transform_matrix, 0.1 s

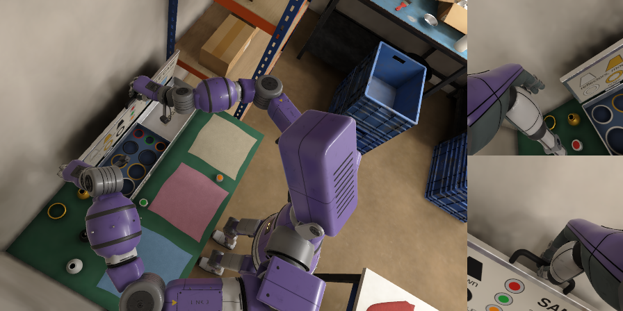R 685 -188 269, 49 -1 -87, 87 -3 49, 0, tips 15 40 124, 21 51 126, 4 48 125, -13 56 121. L 622 148 283, 0 0 -100, -100 0 0, 96, tips 15 12 123, 21 -106 124, 4 -106 125, -13 -107 122. Base. Camera 298 282 1175, -3 -45 -89, -87 -43 25
right matrix: 0.029 0.873 0.487 0.685 1.000 -0.027 -0.010 -0.188 0.004 0.487 -0.873 0.269; gripper: 0.000; thumb: 0.015 0.040 0.124; index: 0.021 0.051 0.126; middle: 0.004 0.048 0.125; ring: -0.013 0.056 0.121
left matrix: 0.000 -1.000 0.001 0.622 -1.000 0.000 0.000 0.148 0.000 -0.001 -1.000 0.283; gripper: 0.096; thumb: 0.015 0.012 0.123; index: 0.021 -0.106 0.124; middle: 0.004 -0.106 0.125; ring: -0.013 -0.107 0.122
base: 0.000 0.000 0.000

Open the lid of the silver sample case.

right matrix: 0.029 0.878 0.478 0.698 1.000 -0.028 -0.010 -0.188 0.004 0.478 -0.878 0.273; thumb: 0.016 0.051 0.120; index: 0.020 0.043 0.122; middle: 0.004 0.046 0.123
left matrix: 0.000 -1.000 0.000 0.621 -1.000 0.000 0.000 0.148 0.000 0.000 -1.000 0.282
